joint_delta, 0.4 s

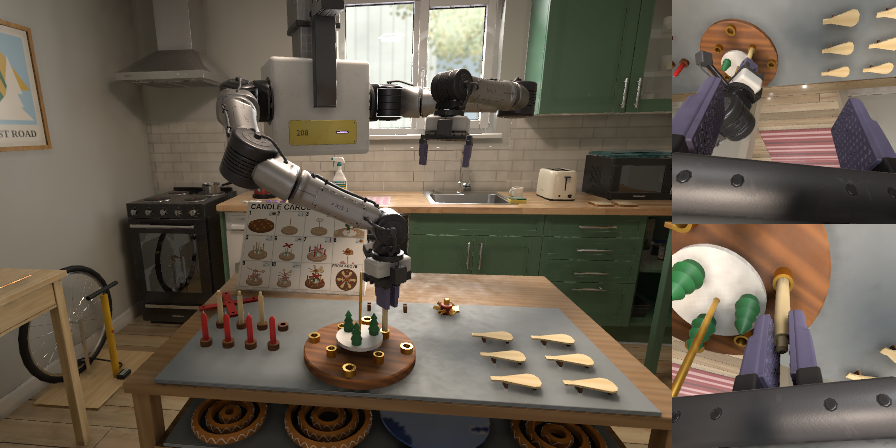R joints 70 8 -110 78 74 -64 65, 481 20 986, 0 0 -100, -21 98 0, 12. L joints 88 55 -85 130 89 -87 30, 406 204 1287, 5 -10 -99, 70 71 -3, 90. Torso joints 590. Base. Camera 1216 -350 1360, -92 31 -23, 33 95 -1

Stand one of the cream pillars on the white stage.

R490495498486495505495495
